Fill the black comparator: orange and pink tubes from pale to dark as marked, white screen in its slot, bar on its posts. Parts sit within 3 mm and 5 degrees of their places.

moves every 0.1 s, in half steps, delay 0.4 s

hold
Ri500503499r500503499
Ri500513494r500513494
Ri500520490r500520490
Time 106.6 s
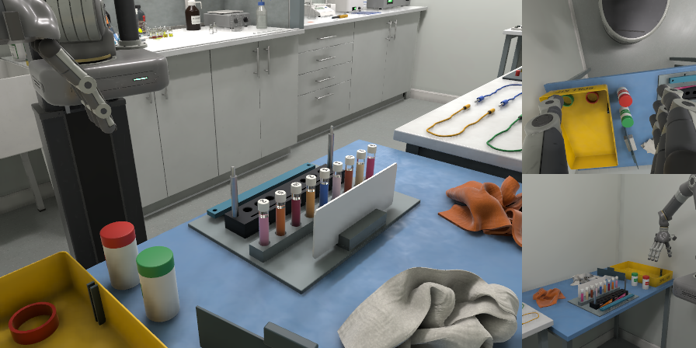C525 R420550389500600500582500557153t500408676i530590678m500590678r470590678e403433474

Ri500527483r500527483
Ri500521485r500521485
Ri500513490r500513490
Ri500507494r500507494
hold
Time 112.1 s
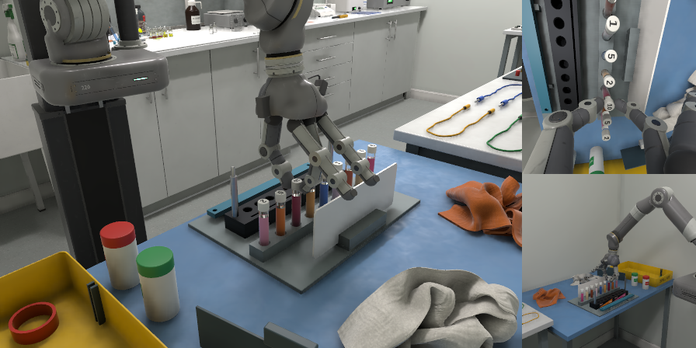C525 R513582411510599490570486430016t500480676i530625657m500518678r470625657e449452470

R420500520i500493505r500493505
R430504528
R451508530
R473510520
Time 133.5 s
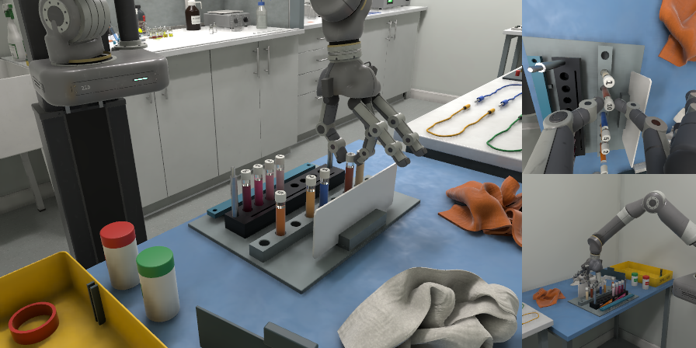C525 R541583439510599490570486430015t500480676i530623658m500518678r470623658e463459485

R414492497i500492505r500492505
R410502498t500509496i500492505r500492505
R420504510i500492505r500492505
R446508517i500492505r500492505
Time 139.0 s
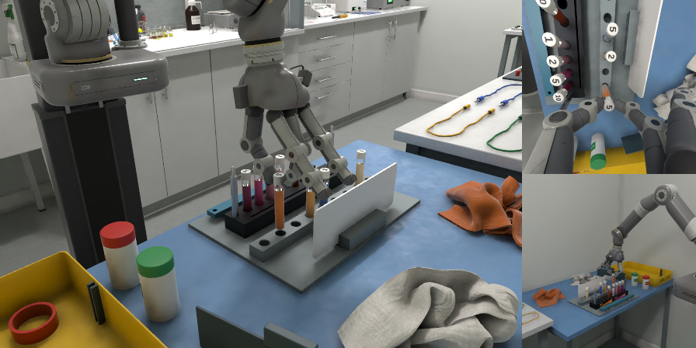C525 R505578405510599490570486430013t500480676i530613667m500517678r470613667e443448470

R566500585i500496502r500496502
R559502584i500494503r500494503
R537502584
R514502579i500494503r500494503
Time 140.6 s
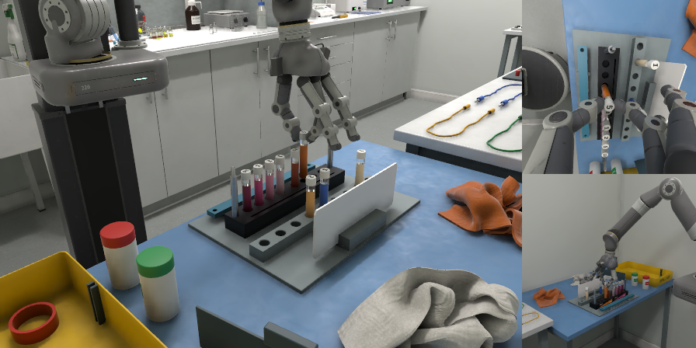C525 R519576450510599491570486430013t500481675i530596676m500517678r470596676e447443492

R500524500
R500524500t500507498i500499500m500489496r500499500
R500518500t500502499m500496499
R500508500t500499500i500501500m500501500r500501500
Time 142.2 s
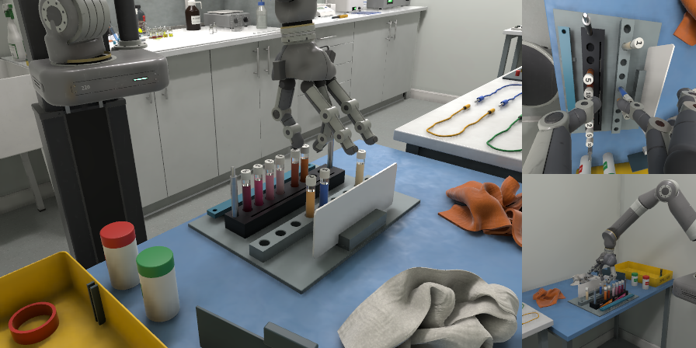C525 R520576434510599490570486430027t500474676i530618662m500524678r470618662e448445486

R500512490
R499508496
Ri500501499r500501499
hold
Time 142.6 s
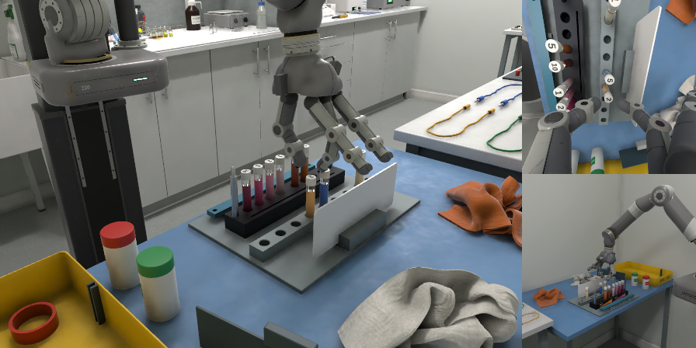C525 R520578419510599491571487430027t500474676i530624658m500524678r470624658e450451476

hold
R500518500500502500500
R498534500t500504500m500495500
R500532500t500505500
R500520500t500505500m500494500
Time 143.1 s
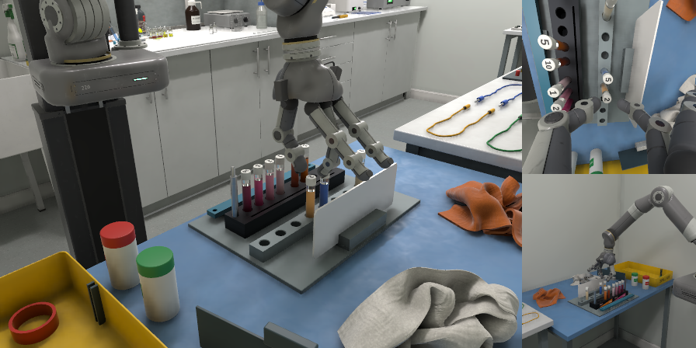C525 R520579418510599490570486430027t500474676i530624658m500524678r470623658e451452475

R498510500t500505500m500494500
R498502500t500505500m500494500
R500492500t500501500m500497499
R500482500t500504498i500499500m500492496r500499500
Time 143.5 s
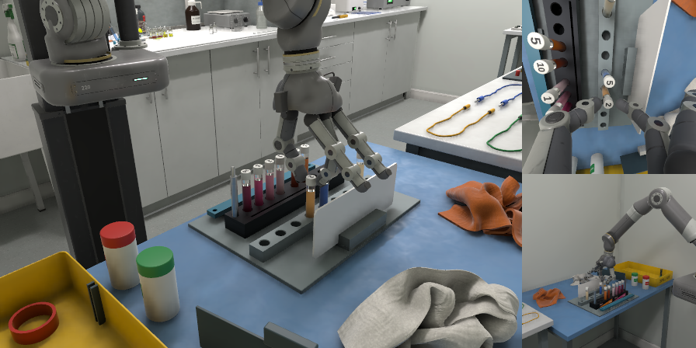C525 R520584418510599490570486430023t500476676i530623658m500522678r470623658e453454474

R500468500t500508497i500495504m500486494r500495504
R496456503t500509496i500492506m500486494r500492506
R486454521t500510496i500493505m500485494r500493505
R478460545i500496503r500496503
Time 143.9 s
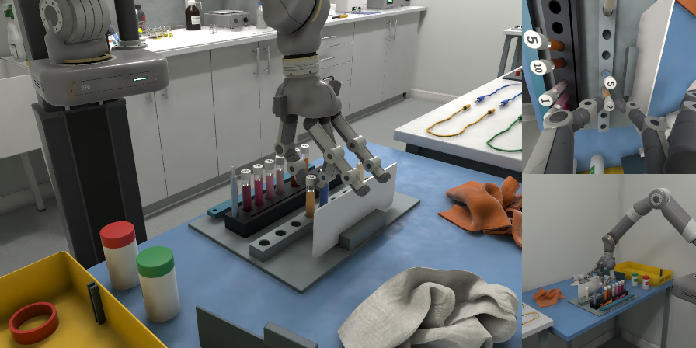C525 R519586418510599490570486430015t500480676i530623658m500518679r470623658e453454473

R496476572i500499501r500499501
R524492589
R547502593e520498549
R552502590e525504546
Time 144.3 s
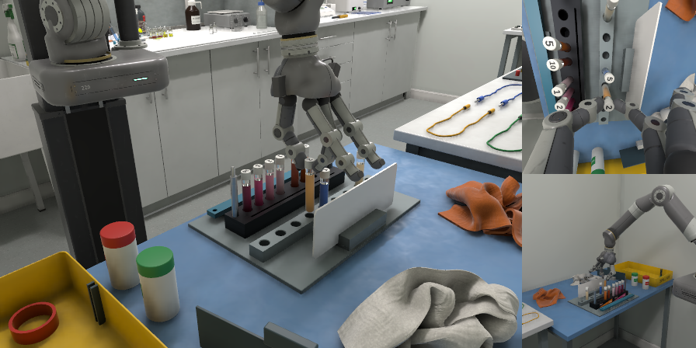C525 R518577420510599490570486430013t500480676i530610669m500516678r470610669e449450477

R536502587i500499500r500499500e514500542
R512504581
R495506558
R486510533i500495503r500495503
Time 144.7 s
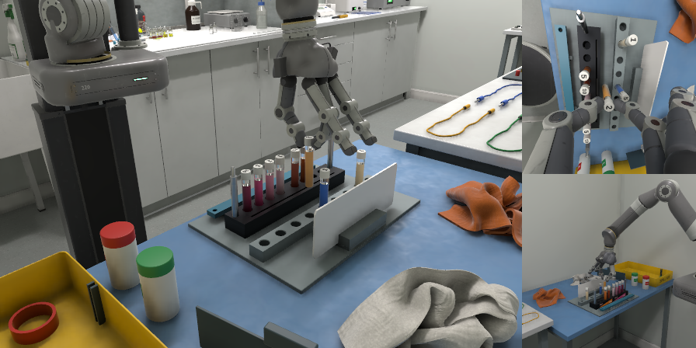C525 R522574437510599490570486430013t500480675i530609670m500516678r470609670e448445487

R490510512502500500500i500493504r500493504
R496506503
hold
R500502500i500497501r500497501
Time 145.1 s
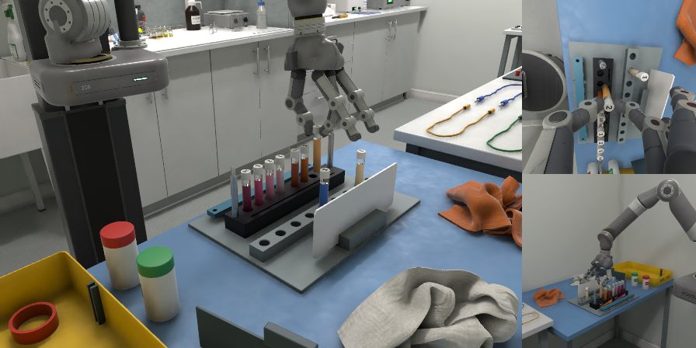C525 R526575454510599489570486430013t500480675i530607670m500516678r470607670e450445495

hold
Ri500497501r500497501
Ri500496502r500496502
R502504500500500502500
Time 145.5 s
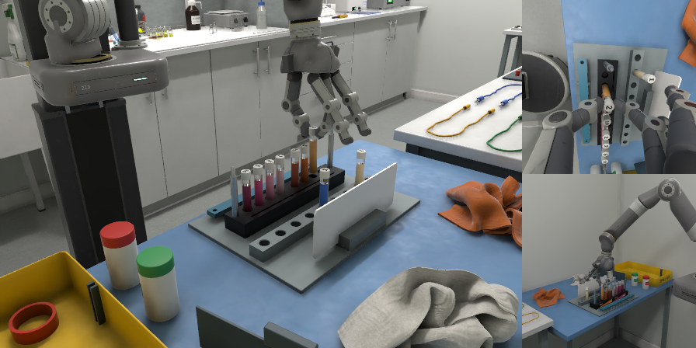C525 R525576456510599490570486430013t500480675i530601674m500516678r470601674e449444495

R504510499501500504500
R504516499501500504500
R502520500
R500524498
R500524498t500507497m500489496
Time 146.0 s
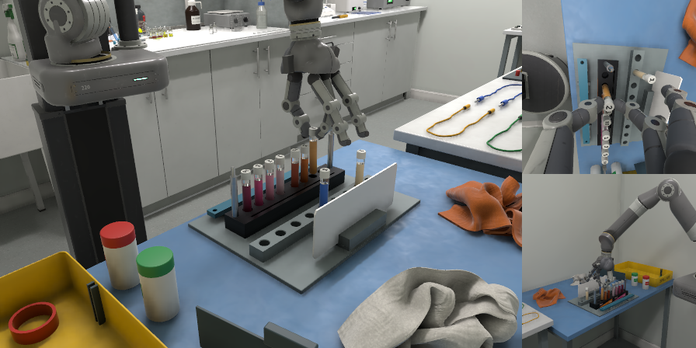C525 R525577456509599490570487430013t500480675i530596676m500516678r470596676e450445495

R498518500t500502499m500496499
Rt500499500m500501500
R500500500t500498500m500502500
R500496500t500497500m500503500
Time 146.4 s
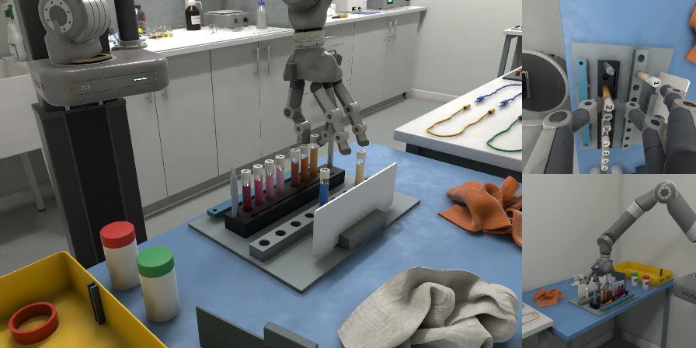C525 R526581456507599491570488430013t500480675i530595677m500516678r470595677e453447494

R500484500t500496500m500504500
R502468498t500496500i500515492m500505500r500515492
R519462482500500498500i500522487r500522487
R540466466i500521486r500521486
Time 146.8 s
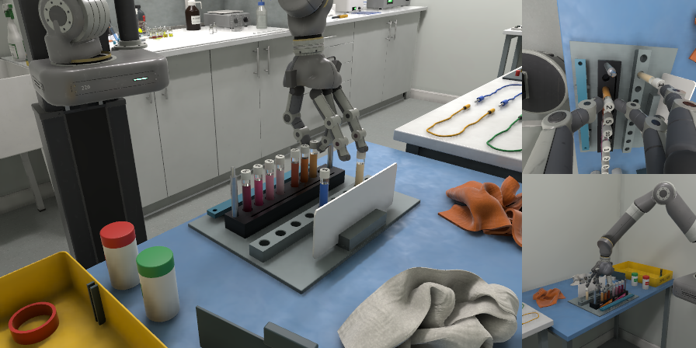C525 R525584456507599491570488430017t500479676i530595677m500518678r470595677e454448493

R563482457i500514490r500514490
R576496461i500509492r500509492
R575506475500500498500i500506495r500506495
R563510490
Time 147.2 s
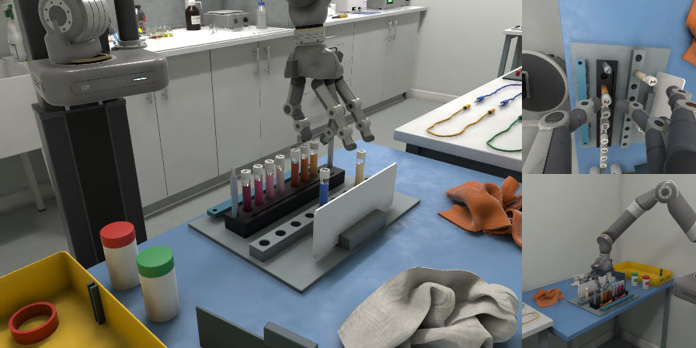C525 R527578454508599490570487430025t500474676i530607670m500523678r470607670e452447494

R540512498499500496500i500505496r500505496
R518514500
R504512499i500502498r500502498
R500506500
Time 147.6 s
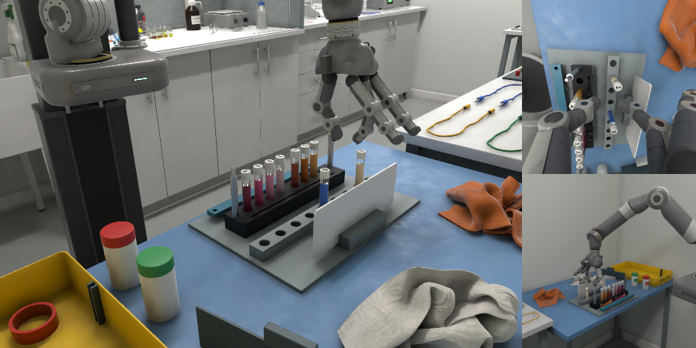C525 R540576447508599491570488430027t500474676i530621660m500524678r470621660e461455489

hold
R500500500
hold
hold
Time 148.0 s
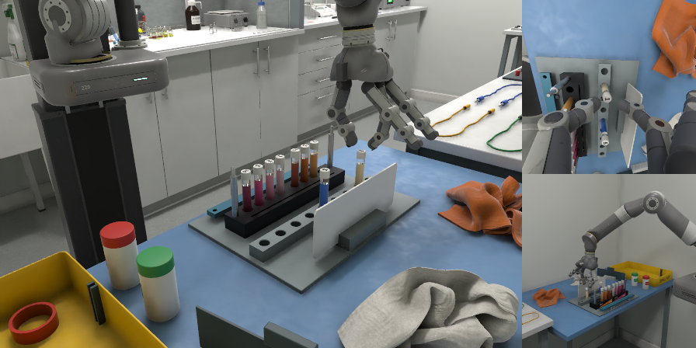C525 R548579446509599491570487430027t500474676i530625657m500524678r470625657e465459488

R500516500
R500532500498498500500t500504500m500495500
R500532500t500505500
R498522500500500500500m500495500
Rt500505500m500495500
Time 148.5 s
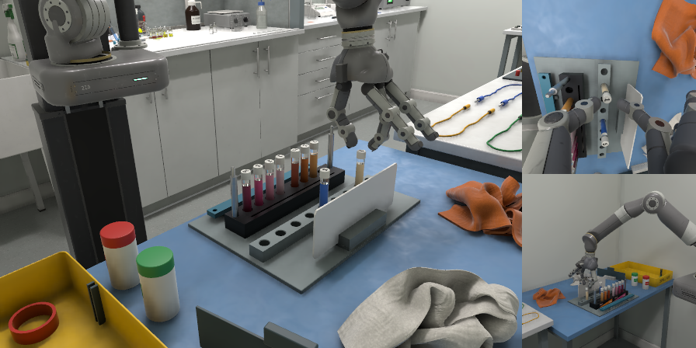C525 R548580446510599490570486430027t500474676i530624657m500524678r470624657e465459488

Rt500505500m500495500
R500492500t500501500m500498499
R500484500t500503499i500498502m500493497r500498502
R500468500t500506497i500493506m500488495r500493506
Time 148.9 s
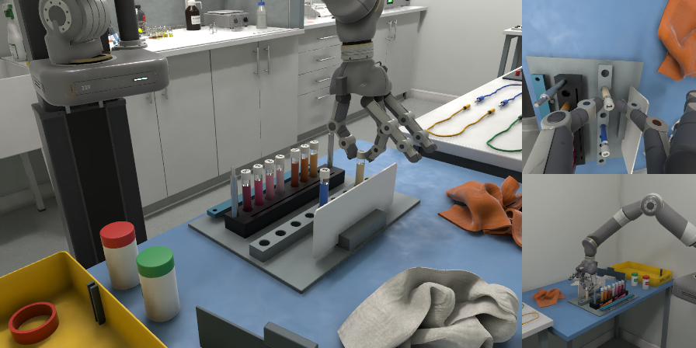C525 R548586446510599490570486430018t500478676i530624657m500519678r470624657e467462488

R498456502t500509496m500485494
R484454513i500492506r500492506
R467462527t500509497i500492506r500492506
R449478543i500492506r500492506
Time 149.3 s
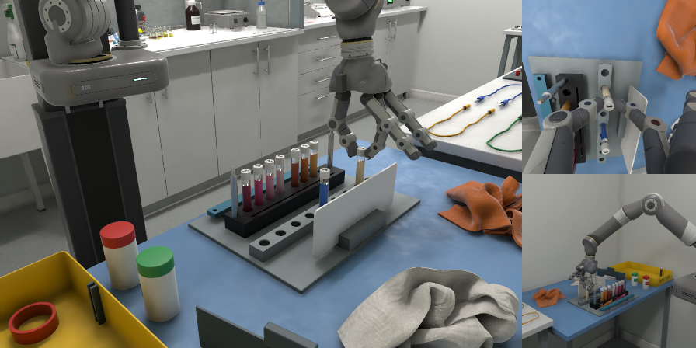C525 R548584446510599490570486430015t500479676i530624657m500517678r470624657e466461488

R439494551i500492505r500492505
R440502549i500492505r500492505
R453504540i500492505r500492505
R470506524i500492504r500492504
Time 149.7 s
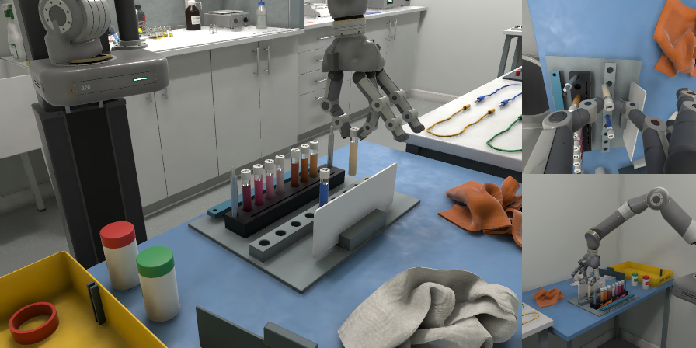C525 R543574450510599490570486430013t500480675i530614666m500516678r470613666e461455491

R484510513
R493510505
Ri500495502r500495502
R500502500
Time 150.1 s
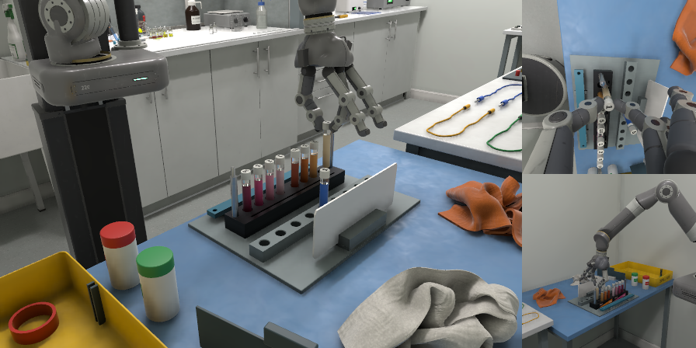C525 R531575460510599490570486430013t500480676i530604672m500516678r470604672e452446496

hold
hold
hold
R502504498500500502500
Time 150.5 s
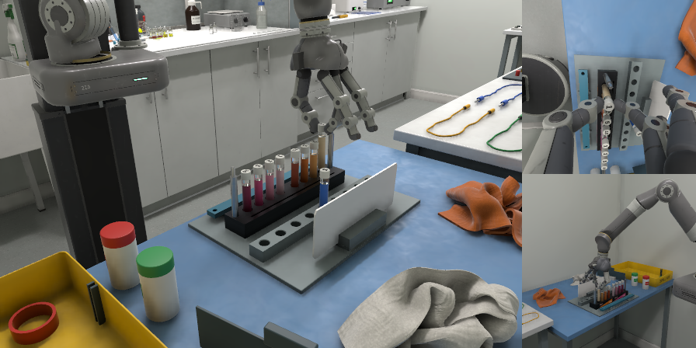C525 R530576461510599490570486430013t500480676i530597675m500516678r470597675e452446497

R504510497
R504516499500500502500
R502520500
R500524500
R500524500t500507497m500489496
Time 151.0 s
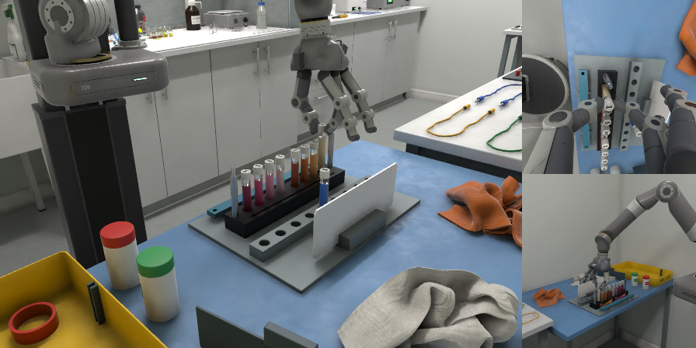C525 R530576461510599490570486430013t500480676i530595676m500516678r470595676e453446497

R500516500t500502499m500496499
R498508500t500499500m500501500
Rt500498500m500502500
R500496500t500497500m500503500
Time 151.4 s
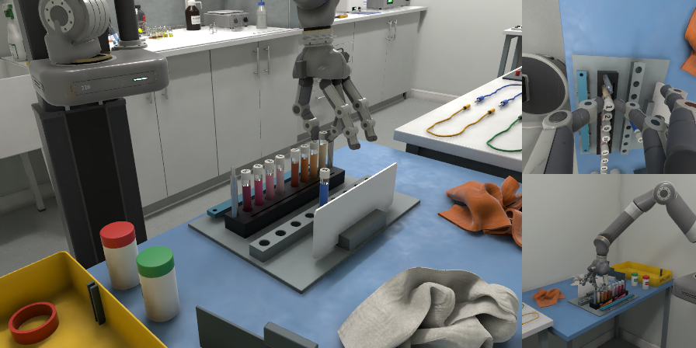C525 R531581461508599490570487430013t500480676i530595676m500516678r470595676e455449496

R500480500t500496500m500504500
R501466496502500502500t500496500i500514493m500505500r500514493
R504462469i500520489r500520489
R512468438t500503500i500526482m500498500r500526482
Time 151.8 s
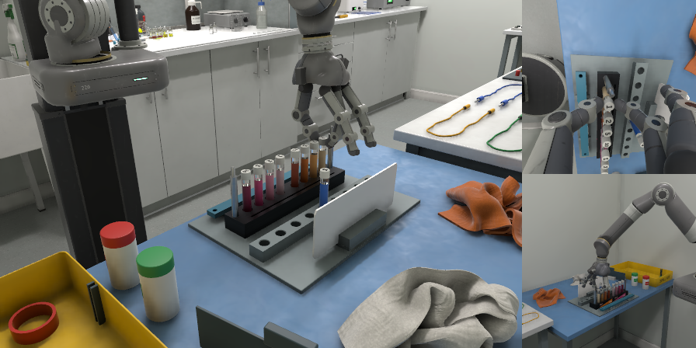C525 R531584461508599490570487430017t500479676i530595676m500518678r470595676e456449496

R516484415t500503499i500517488m500494498r500517488
R518496407t500503500i500510492m500497500r500510492
R517500403502500502500t500502499m500497499
R517500403t500505499i500495504m500493498r500495504
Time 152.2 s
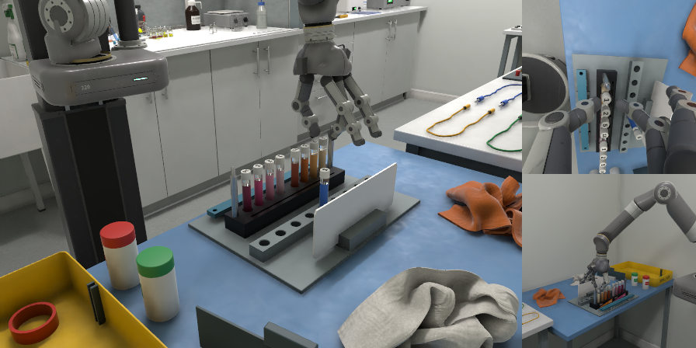C525 R531577458508599491571488430025t500475676i530607670m500523678r470607670e454448495

R517500403t500501500i500501499m500499500r500501499
R518500405t500503499i500498502m500495498r500498502
R517506413500500500500t500499501i500503497m500504502r500503497
R514514426502500500500
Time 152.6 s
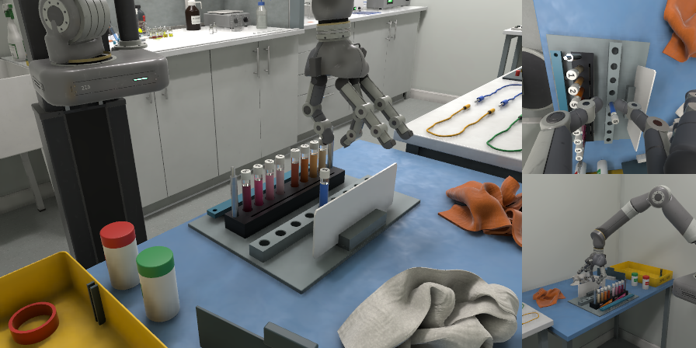C525 R535575439507599492571490430019t500478675i530624658m500519677r470624658e457453485

R507520454
R502518479
R501512496
R502508500
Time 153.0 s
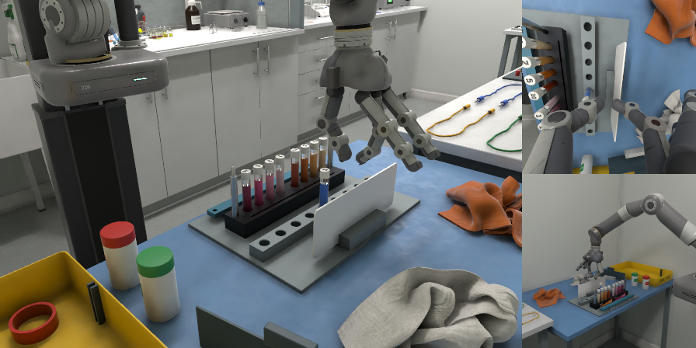C525 R539576418506600493571491430012t500480675i530622659m500515676r470622659e462463473

hold
hold
hold
hold
